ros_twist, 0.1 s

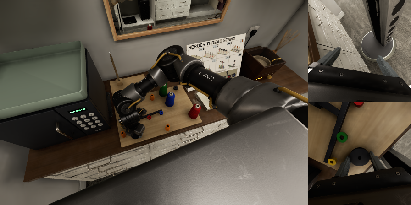R 381 -21 923, 0 0 -100, -72 -69 0, 56. L 123 202 909, -9 -66 -75, -57 65 -51, 110. Base. Head -22 57. Camera 115 -26 1620, 50 -20 -84, -37 -93 0

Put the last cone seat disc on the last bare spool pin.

right_twist: {linear: {x: 0.007, y: -0.050, z: 0.130}, angular: {x: 0.00, y: 0.00, z: 0.00}}
right_gripper: {position: 0.047}
left_twist: {linear: {x: 0.000, y: 0.000, z: 0.000}, angular: {x: 0.00, y: 0.00, z: 0.00}}
left_gripper: {position: 0.110}
cmd_vel: {linear: {x: 0.000, y: 0.000}, angular: {z: 0.00}}
head: {pan: 0.00, tilt: 0.00}
